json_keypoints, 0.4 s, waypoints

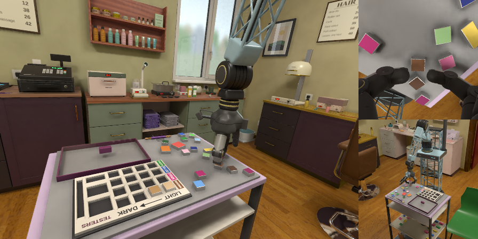R 606 32 47, 0 -2 -100, 43 -90 1, 27, tips 0 -27 158, 30 123 159, 0 24 160, -30 124 157. Base. Camera 301 490 329, 73 -62 -28, -62 -78 8
{"arm": {"points": [606.6, 34.5, 167.2, 596.2, 53.8, 46.9, 616.5, 11.0, 47.6], "thumb": [0.0, -26.5, 157.7], "index": [30.3, 122.9, 158.7], "middle": [0.0, 24.2, 160.2], "ring": [-30.3, 124.4, 157.2]}, "base": [0.0, 0.0, 0.000]}

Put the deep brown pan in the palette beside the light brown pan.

{"arm": {"points": [608.3, 34.1, 141.9, 598.4, 53.9, 21.6, 618.9, 10.8, 22.3], "index": [30.3, 125.0, 156.6], "middle": [0.0, 24.3, 160.2], "ring": [-30.3, 124.0, 157.3]}, "base": [0.1, 0.0, 0.000]}
